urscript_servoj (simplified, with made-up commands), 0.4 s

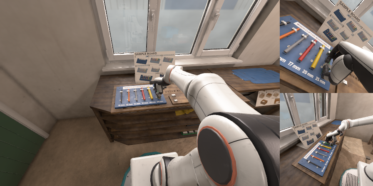R joints 13 -10 122 4 38 -32, 554 -58 69, -1 0 -100, 100 1 -1, 1, tips 25 50 154, 26 81 157, 9 64 89, -14 60 79, -31 59 72. Torso joints 284. Base. Head -7 42. Camera 24 146 578, 74 -9 -67, -12 -99 0
servoj([0.2199, -0.1749, 2.1319, 0.0784, 0.6680, -0.5643])
rq_move(253)
set_thumb([0.025, 0.050, 0.154])
set_index([0.026, 0.081, 0.157])
set_middle([0.009, 0.064, 0.089])
set_ring([-0.014, 0.060, 0.079])
set_little([-0.031, 0.059, 0.072])
set_torso([0.284])
set_base([0.000, 0.000, 0.0000])
set_head([-0.1220, 0.7331])

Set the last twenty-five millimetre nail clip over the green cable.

servoj([0.2201, -0.1679, 2.1515, 0.0980, 0.6349, -0.5688])
rq_move(255)
set_thumb([0.025, 0.055, 0.152])
set_index([0.027, 0.076, 0.154])
set_ring([-0.014, 0.061, 0.079])
set_little([-0.030, 0.059, 0.073])
set_base([0.000, 0.000, -0.0001])
set_head([-0.1219, 0.7320])
